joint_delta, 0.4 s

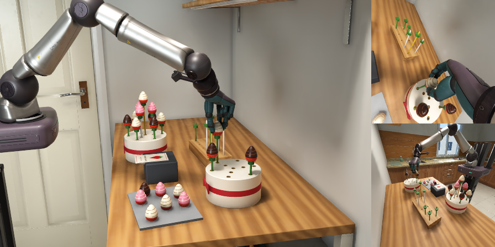R joints 29 50 3 68 40 53 -87, 655 -187 213, 0 0 -100, 79 61 0, 26, tips 15 26 124, 23 67 125, 6 68 125, -10 43 56, -22 42 51. Torso joints 780. Base. Camera 289 -1302 550, 22 94 -26, 97 -24 -3

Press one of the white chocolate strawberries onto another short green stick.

R509540514507509461466485t501515496i499493498m500492497r500500500l500500500 B500500500
